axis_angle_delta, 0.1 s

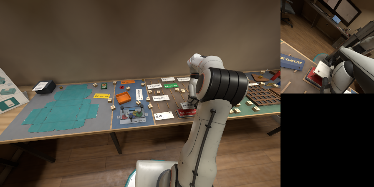R 507 -201 865, -1 3 -100, -99 -14 1, 30, tips 22 32 157, 23 101 158, 9 64 89, -15 61 80, -31 59 72. Base. Camera 24 159 1433, 72 2 -69, 3 -100 0

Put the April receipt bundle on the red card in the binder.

position: 0.0 0.0 -0.4; gripper: 1.5; thumb: 0.0 0.8 -0.2; index: 0.1 -0.8 -0.3; middle: 0.0 -0.1 0.1; ring: 0.0 0.0 -0.1; little: 0.1 -0.1 0.0
base: 0.0 0.0 0.0
